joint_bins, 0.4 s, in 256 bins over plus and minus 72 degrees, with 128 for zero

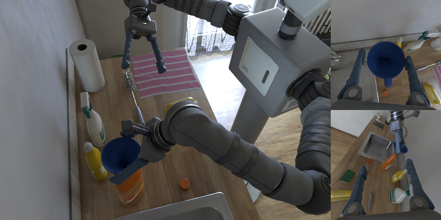R joints 97 53 -68 108 -78 63 -68, 528 -66 1287, 26 85 -46, 86 0 50, 124. L joints 101 42 -75 89 -121 86 -5, 693 166 1221, 58 -33 -74, -50 -87 0, 124. Camera 720 510 1866, -25 -54 -80, -91 41 0

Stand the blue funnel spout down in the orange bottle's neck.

128 128 128 128 128 128 128 255 135 135 130 136 131 137 126 255
